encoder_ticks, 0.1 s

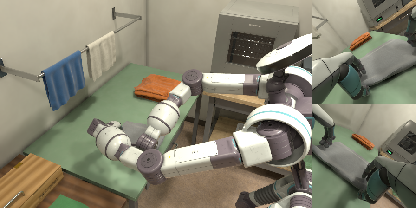R joints 106 -3 -111 81 -109 115 -18, 652 108 838, 4 -19 -98, 23 -95 20, 44, tips 21 26 153, 30 90 155, 6 89 155. L joints 89 29 -69 53 114 -63 -73, 885 127 837, 3 -20 -98, -16 97 -20, 43, tips 21 -26 153, 30 -91 154, 6 -89 154. Torso joints 469. Base. Camera 93 1070 1938, 40 -72 -57, -87 -49 1
3259,2013,789,2971,807,3359,1845,44,21,26,153,30,90,155,6,89,155,3057,2378,1268,2655,3340,1333,1212,43,21,-26,153,30,-91,154,6,-89,154,469,0,0,2048

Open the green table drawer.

3251,2014,803,2970,800,3357,1844,43,21,27,153,30,89,154,6,89,155,3061,2385,1260,2661,3331,1331,1220,43,22,-27,153,30,-90,155,6,-90,155,469,0,0,2048
